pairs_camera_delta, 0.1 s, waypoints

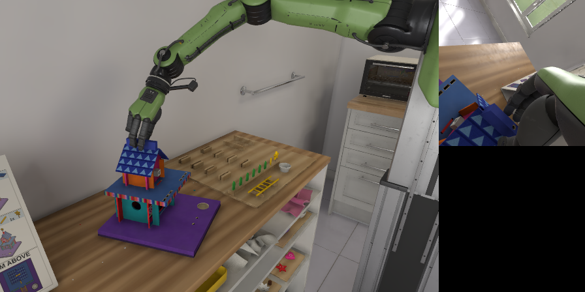R -202 -12 834, -29 86 41, -24 35 -90, 29, tips 15 25 124, 24 69 126, 7 69 125, -10 40 66. Base. Camera 1439, 3 -92 -39

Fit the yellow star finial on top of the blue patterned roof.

position x=+2 y=-36 z=-16 rotation rx=-0.1 ry=+0.0 rz=-0.1 grip=+1 thumb thumb_x=+0 thumb_y=+0 thumb_z=+0 index index_x=+0 index_y=+0 index_z=+0 middle middle_x=+0 middle_y=+1 middle_z=+1 ring ring_x=+0 ring_y=+0 ring_z=+0 | base forward=+1 left=+0 turn_left=+0.0
